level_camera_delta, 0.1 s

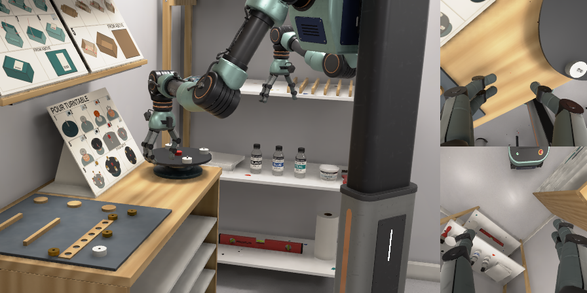R 236 368 2224, 0 100 0, -85 0 -52, 126, tips 0 -75 146, 12 74 147, -12 74 147. L -165 489 1764, -1 100 1, 75 0 67, 56, tips 0 37 146, 12 -36 147, -12 -36 146. Base. Camera 595, 1 25 97, 100 -3 0

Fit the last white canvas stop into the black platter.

R500500500500500500500 L477505449500499500501t500500500i500500500m500500500 B500500500
